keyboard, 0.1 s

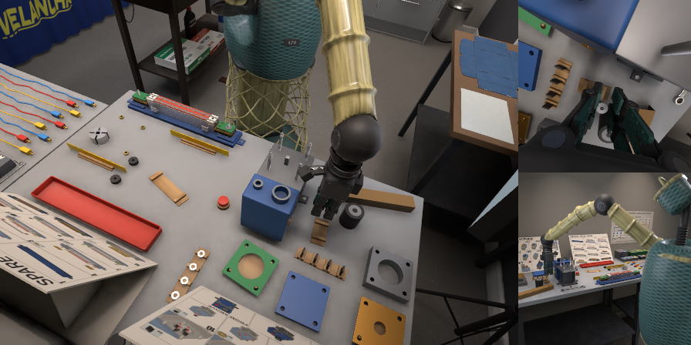R 202 587 372, 0 100 0, 28 0 96, 19. Base. Camera 668, 6 78 62, 100 -8 0

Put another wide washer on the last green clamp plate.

> a3 r27 w4 e1 x19
